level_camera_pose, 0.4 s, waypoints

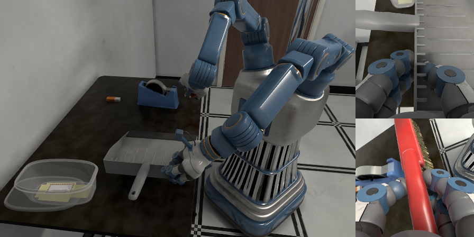R 54 459 865, -9 64 76, 82 48 -30, 8, tips 0 -17 114, 15 18 117, -15 10 113. L -15 497 475, -75 66 8, 11 0 99, 0, tips 0 11 114, 15 -8 118, -15 -9 119. Camera 1359, 0 57 82, 100 0 0
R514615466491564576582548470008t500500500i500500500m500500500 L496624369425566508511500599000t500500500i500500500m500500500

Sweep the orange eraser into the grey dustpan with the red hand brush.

R511599479476558578586550489000t500517487i498481488m501497498 L497616375425566495493500600000t500482485i500516488m500518487
